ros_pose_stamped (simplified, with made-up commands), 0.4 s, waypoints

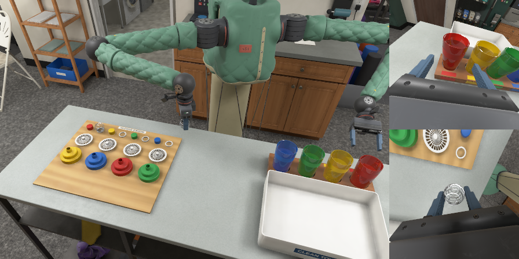R 521 -423 175, 0 0 -100, -100 1 0, 46. L 766 317 153, 85 -39 -34, -42 -91 0, 92. Base. Camera 1441 -554 987, -73 14 -67, 18 98 1
right_pose: {position: {x: 0.5207, y: -0.4234, z: 0.1752}, orientation: {x: 0.702, y: -0.712, z: 0.000, w: 0.003}}
right_gripper: {position: 0.0465}
left_pose: {position: {x: 0.7664, y: 0.3170, z: 0.1529}, orientation: {x: 0.800, y: -0.176, z: 0.560, w: 0.123}}
left_gripper: {position: 0.0920}
base: {forward: 0.0000, left: 0.0000, turn_left: 0.000}

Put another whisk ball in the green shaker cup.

right_pose: {position: {x: 0.5659, y: -0.3322, z: 0.1850}, orientation: {x: 0.702, y: -0.712, z: -0.001, w: 0.001}}
right_gripper: {position: 0.0417}
left_pose: {position: {x: 0.7665, y: 0.3173, z: 0.1528}, orientation: {x: 0.800, y: -0.176, z: 0.561, w: 0.123}}
base: {forward: 0.0000, left: 0.0001, turn_left: 0.000}
